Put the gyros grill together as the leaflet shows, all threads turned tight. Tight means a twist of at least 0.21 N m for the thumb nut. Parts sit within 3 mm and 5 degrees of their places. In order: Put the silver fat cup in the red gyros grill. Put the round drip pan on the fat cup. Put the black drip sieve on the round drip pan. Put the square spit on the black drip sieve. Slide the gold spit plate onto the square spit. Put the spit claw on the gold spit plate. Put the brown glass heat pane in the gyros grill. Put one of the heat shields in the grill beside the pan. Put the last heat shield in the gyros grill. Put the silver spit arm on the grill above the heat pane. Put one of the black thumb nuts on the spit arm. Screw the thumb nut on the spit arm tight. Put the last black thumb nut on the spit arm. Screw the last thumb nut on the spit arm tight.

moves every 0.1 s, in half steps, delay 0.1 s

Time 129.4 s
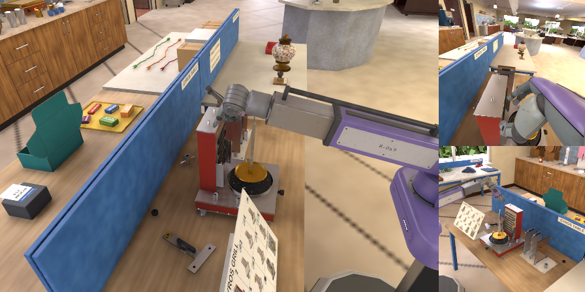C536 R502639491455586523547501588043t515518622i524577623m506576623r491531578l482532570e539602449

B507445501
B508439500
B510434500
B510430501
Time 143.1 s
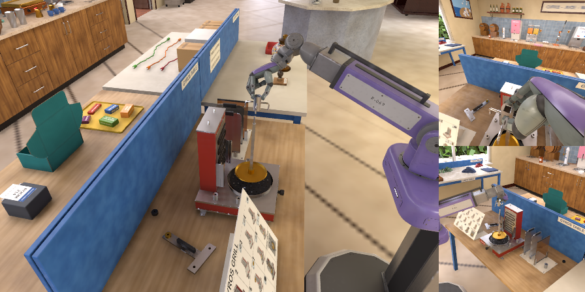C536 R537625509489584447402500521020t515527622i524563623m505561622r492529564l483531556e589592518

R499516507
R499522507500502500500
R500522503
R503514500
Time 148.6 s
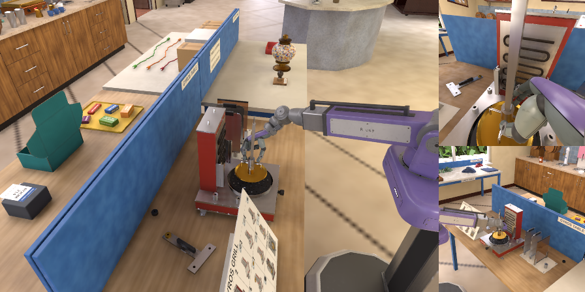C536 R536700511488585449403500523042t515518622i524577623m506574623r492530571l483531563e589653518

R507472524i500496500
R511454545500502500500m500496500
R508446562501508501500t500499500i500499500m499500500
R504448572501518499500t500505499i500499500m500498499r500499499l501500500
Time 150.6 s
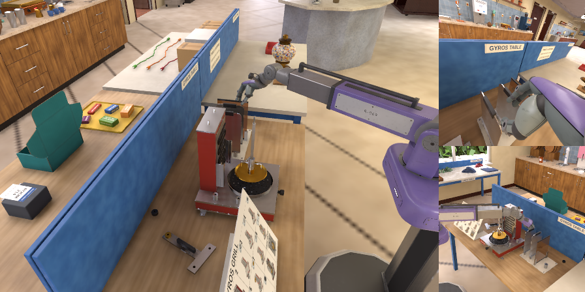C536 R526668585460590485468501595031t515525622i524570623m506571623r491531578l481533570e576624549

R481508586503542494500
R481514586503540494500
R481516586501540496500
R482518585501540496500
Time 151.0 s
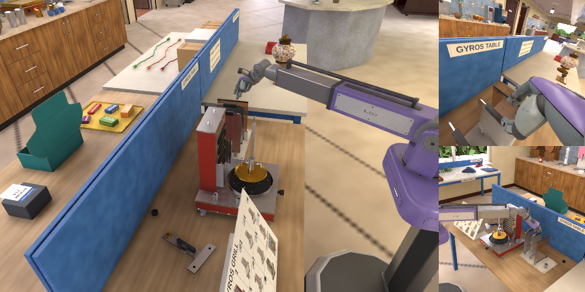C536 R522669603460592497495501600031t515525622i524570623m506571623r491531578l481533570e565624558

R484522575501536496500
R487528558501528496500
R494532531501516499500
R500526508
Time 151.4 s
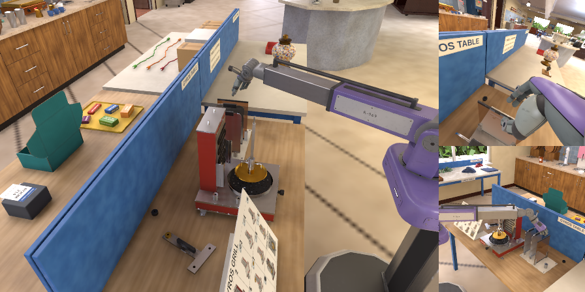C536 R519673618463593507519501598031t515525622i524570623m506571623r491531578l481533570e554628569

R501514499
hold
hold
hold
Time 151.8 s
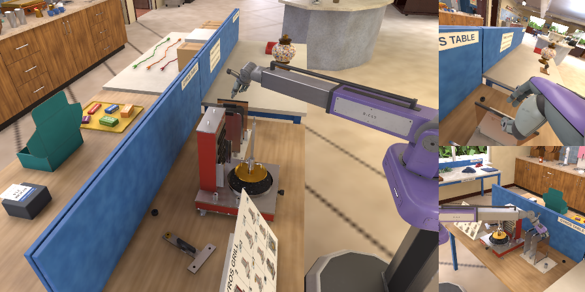C536 R519677620463593508521500598031t515525622i524570623m506571623r491531578l481533570e553631570

hold
R501520496501500499500t500501500i500501500
R501544496t500504500i500498500m500496500
R500554497501502499500t500505500i500496500
R501546499i500492500m500496500
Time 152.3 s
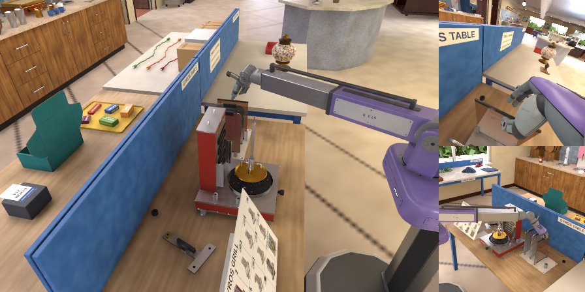C536 R519682619464593509521499598029t515526622i524570623m506570623r491531578l481533570e553635569

R501528499t500504500i500497500m500496500
Rt500504500i500496500m500496500
R501498499t500503499i500499500m500499500r500500499
Rt501509497i499495499m500496498r500499497l501499498
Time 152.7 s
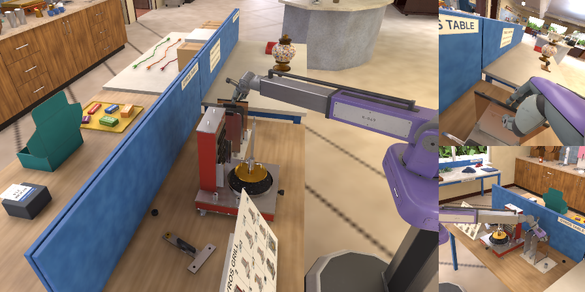C536 R519688619464593509522499598019t515531622i524565623m506565623r491531578l481533570e552641569

Rt500501500i500499500m500499500r500500499l501500501
Rt500504499i500498500m500497500r500500499l501500500
Rt499496502i501502501m500502502r500501501l500501502
R501500499t500500501i500498500m500498501
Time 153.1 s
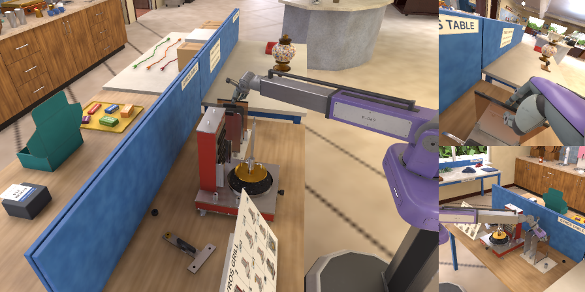C536 R519688619464593509522499598012t515535621i523562623m506562622r491531578l482532570e552641569

R501502499t500502501i500496499m500496500l500500501
R501502499i500495499m500494500
Rt500504500m500494500
Rt500504500i501500500m500495500
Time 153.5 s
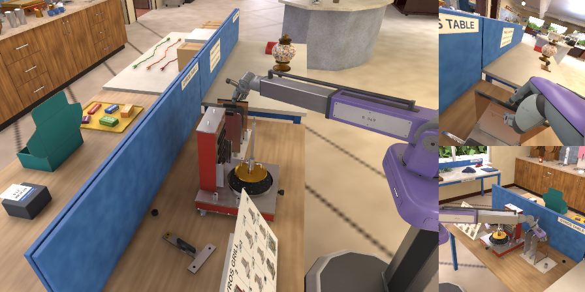C536 R519689619464593509522499598007t515536622i524559622m506559623r491532578l482532571e552641569

Rt500504500i500498500m500494500
Rt500499500i500496499m500499500
hold
Ri500496499m500500499
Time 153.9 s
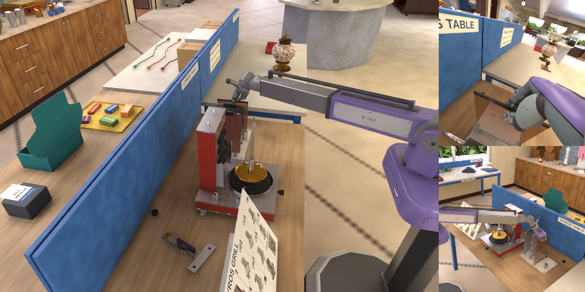C536 R519689619464593509522499598002t515538622i524556622m506555624r491532578l482532571e552641569

Rt501512496i499496499m500492497r500499498l501500499
Rt503528487i497489496m499484492r500499496l501500497
Rt506539475i495482492m498478487l502499496
Rt507540474i495480491m498477486r500499496l502499496
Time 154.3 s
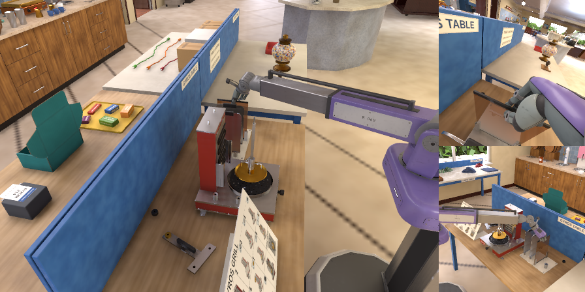C536 R519689619464593509522499598000t515540622i523553621m505554623r491531576l482532569e552641569

Rr500499496l502500496
Rt507539474r500499496l501499496
Rt505534480i496485494m498481489r500499496l501499496
Rt504527486i497489496m499485492r500499496l501499496
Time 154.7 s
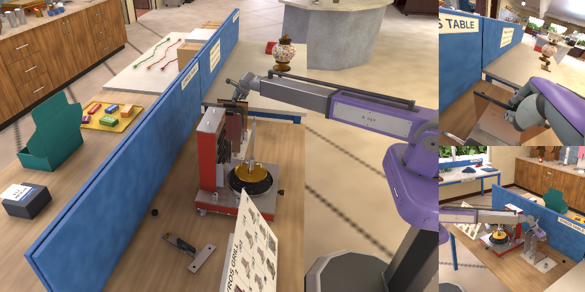C536 R519689619464593509522499598000t515540622i523552620m506553623r492530572l483531563e552641569

Rt503523488i497491496m499487493r500499496l501500496
Rt502521490i497493497m499489494r500499496
Rt502518492i499494498m500489495r500499496l500500498
Rt503516493i499495498m501490495r500500496l500500498
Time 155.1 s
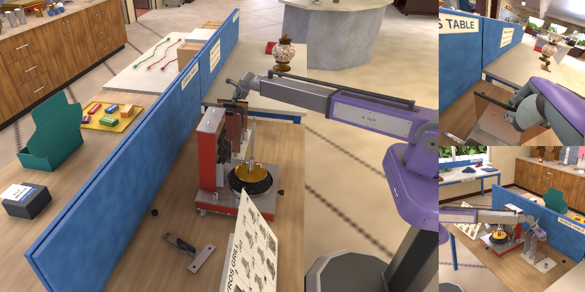C536 R519689619464593509522499598000t515540622i523553621m505553623r492529568l484530559e552641569

Rt502515494m499491496r500500496
Rt501514494i499495498l500501499
Rt501514495i499496499r500500497
Rt501513495m500492496
hold
R501496499
R501488499
R501476499
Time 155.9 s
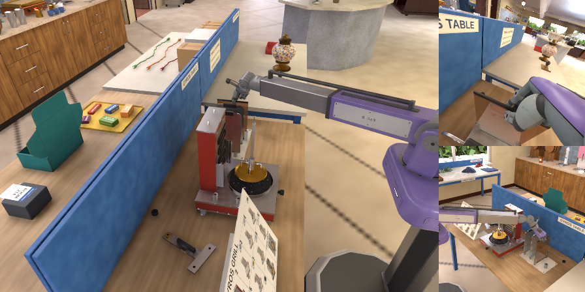C536 R519689619464593509522499598000t515539622i523553621m506553624r492529564l483531556e552641569

R501456499t501512495
R503440497
R504430499
R504434499
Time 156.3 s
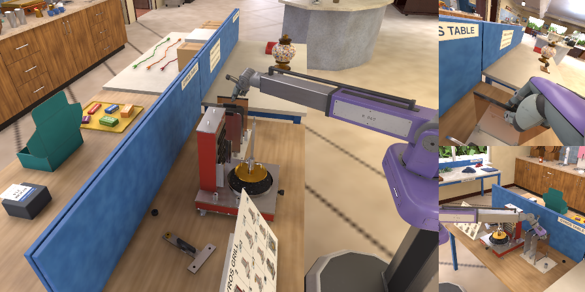C536 R519682619464593509522499598000t515539622i523553621m506553624r492529564l483531556e552636569

R501438499
R501452499
R501468499
hold
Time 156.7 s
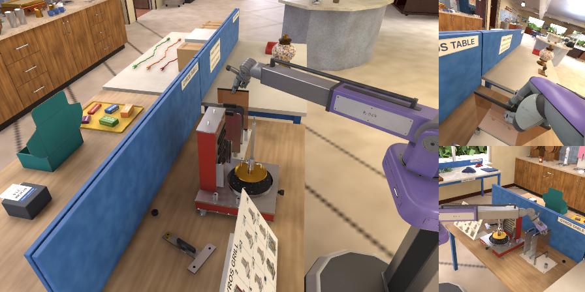C536 R519671619464593509522499598000t515539622i523553621m506553623r492529564l483531556e552626569

hold
hold
R514490494500496500500
R528482492500492500500
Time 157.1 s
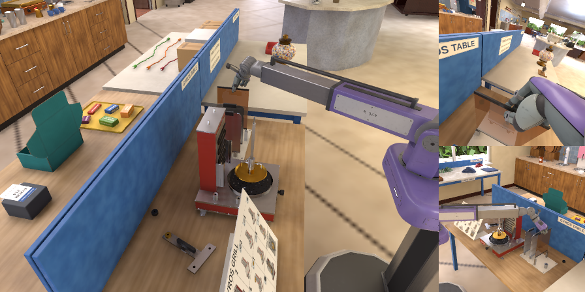C536 R519670619464593509522499598000t515539622i523553621m506553623r492529564l483531556e552625569

R545474486500488500500
R560468483500484500500
R575462479500478500500
R588456475500474500500
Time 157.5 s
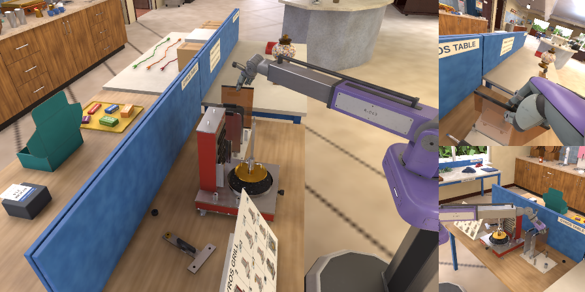C536 R526667617464593506515499599000t515539622i523553621m506553623r492529564l483531556e562622567

R593454475500472500500
R594452472500472500500
R589452471500472500500
R582452464499472501500
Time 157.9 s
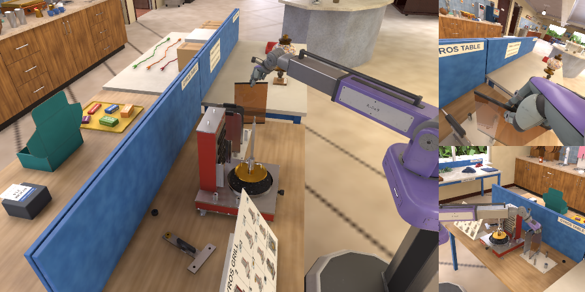C536 R544659612463593500496499600000t515539622i523553621m506553623r492529564l483531556e583615565

R567452454499468501500
R548456444500468500500t502513495i500497499
R522458434500468500500
R502460425500466500500
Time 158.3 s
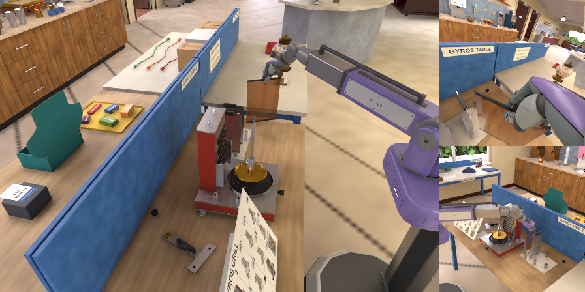C536 R557650603464593492475499597000t515539622i523553621m506553623r492529564l483531556e600608560

R482464416499466499500
R467468412499468499500
R455470409497468500500
R452470409499468501500
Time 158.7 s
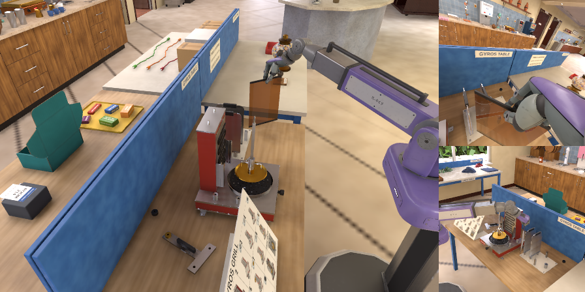C536 R555644587467593484454499589000t515539622i524554621m506553623r492529564l483531556e602603551

R452472409499470501500
R450470409499470501500
R450472409497470500500
R451472411499468499500
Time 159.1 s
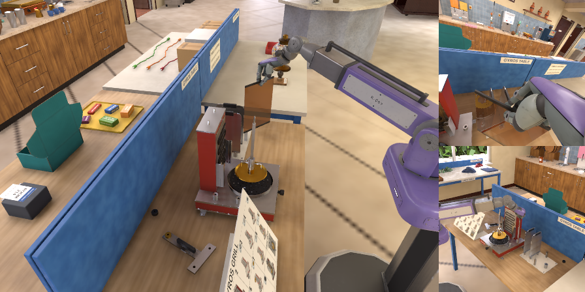C536 R545638569471593478437499577000t515539622i524554621m506553623r492529564l483531556e596599542

R450472412500468500500
R447472412499470501500
R445476413497470500500
R445478413497468500500
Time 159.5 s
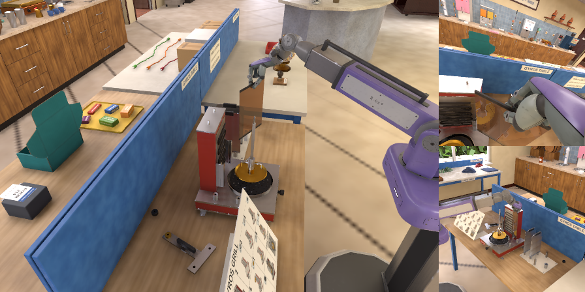C536 R535634551476593472422499562000t515539622i524554621m506553623r492529564l483531556e588595534

R441478415499468501500
R440478416499470501500
R437480416500470500500
R440482419500470500500
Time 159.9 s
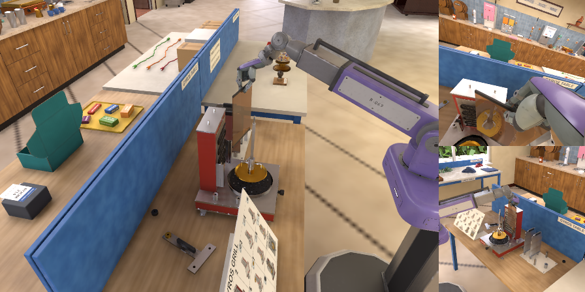C536 R523630534483593467410499544000t515539622i524554621m506553623r492529564l483531556e578592526

R445490428499472501500
R455498440497478500500
R468504456499484501500
R478506469499488501500
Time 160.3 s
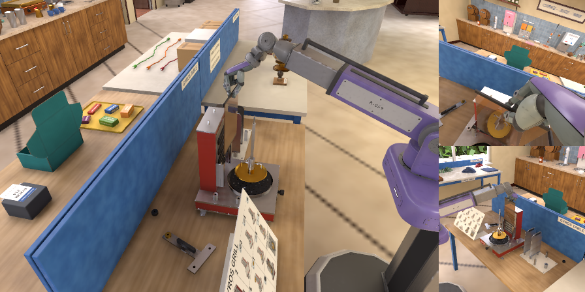C536 R512629520490593464404500527000t515539622i524554621m506553623r492529564l483531556e566590520

R490508484
R497510494
R503506500500500500500
hold
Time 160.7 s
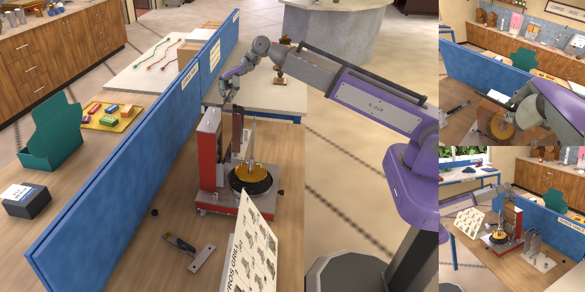C536 R509631515492593463402500521000t515539622i524554621m506553623r492529564l483531556e562592518

hold
hold
hold
hold
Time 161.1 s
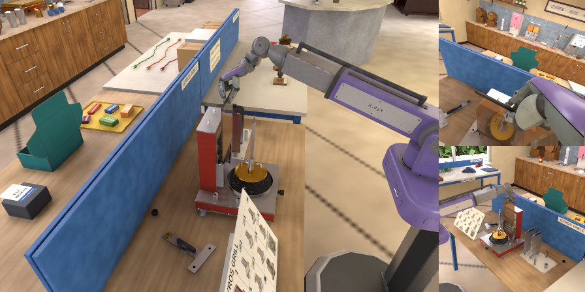C536 R509632515492593463402500521000t515539622i524554621m506553623r492529564l483531556e562593518

hold
hold
hold
R503496500
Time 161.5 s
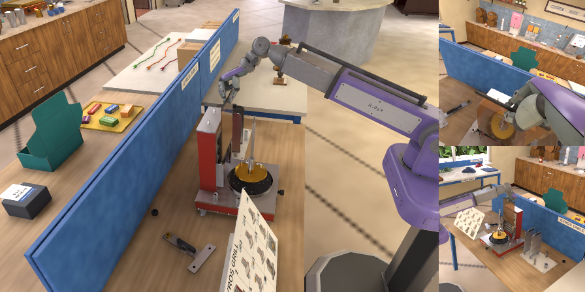C536 R509632515492593463402500521000t515539622i524554621m506553623r492529564l483531556e562593518

R501498501500498500500
hold
R500498500500498500500
R501498499500498500500
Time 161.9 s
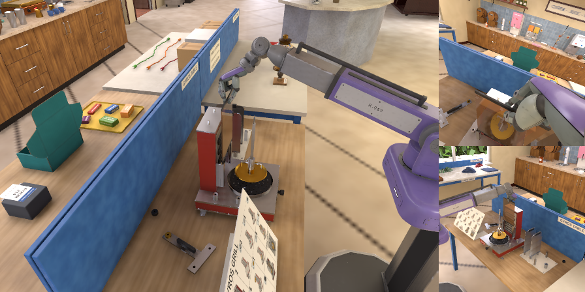C536 R509632515492593463402500520000t515539622i524554621m506553623r492529564l483531556e562593519

R501498499500496500500
R500498500
R500498500
R501498499500498500500
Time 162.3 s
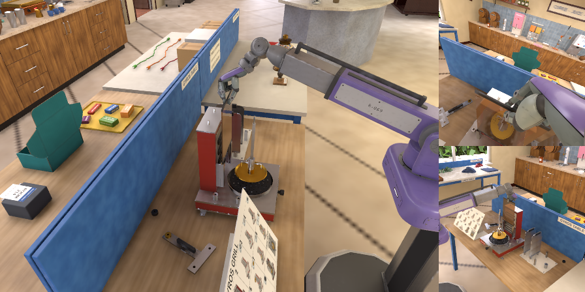C536 R508633515493593463402500519000t515539622i524554621m506553623r492529564l483531556e561593519

hold
R503496500
hold
hold
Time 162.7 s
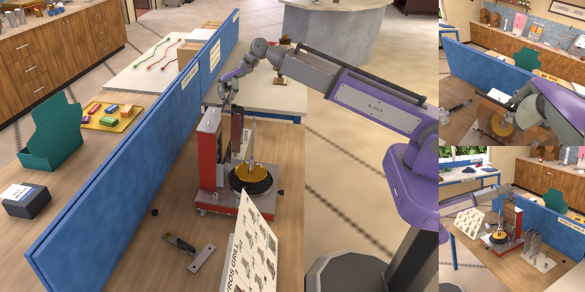C536 R508633515494593463402500518000t515539622i524554621m506553623r492529564l483531556e561594519

hold
hold
hold
hold
